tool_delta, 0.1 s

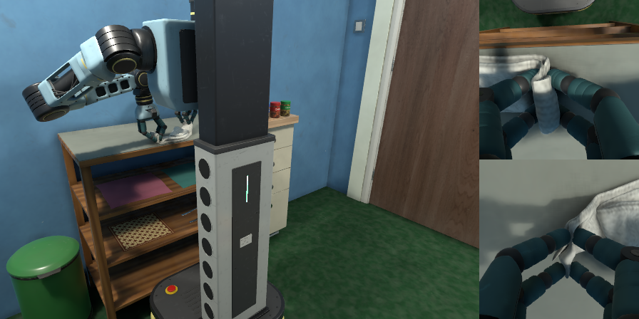R -219 299 1275, -1 100 -2, -45 -2 -89, 0, tips 19 3 128, 19 18 129, -19 15 128, -19 -1 127. L -326 328 1098, 9 99 6, -82 11 -56, 1, tips 19 -4 129, 19 -22 129, -19 -20 129, -19 -4 128. Base. Camera 1147, 0 35 94, 100 -1 0

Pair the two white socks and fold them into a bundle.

R508526483485498481500t500524481i500459473m500462475r500533471 L500501500512500500499t500475479i500542475m500540475r500466466 B500500500
